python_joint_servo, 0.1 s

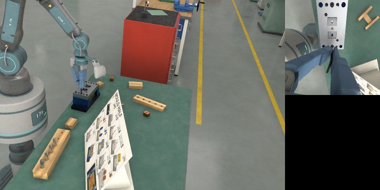R joints -15 7 135 0 38 125, 369 89 149, -1 -1 -100, 94 -33 0, 4. Torso joints 195. Base. Camera 906 -1093 924, -14 83 -53, 97 23 11
arm.servo_j([-0.263, 0.123, 2.356, -0.008, 0.670, 2.174])
arm.gripper.move(0.004)
torso.move(0.195)
base.move(0.000, 0.000, 0.000)

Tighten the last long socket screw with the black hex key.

arm.servo_j([-0.262, 0.126, 2.357, -0.003, 0.670, 2.641])
arm.gripper.move(0.000)
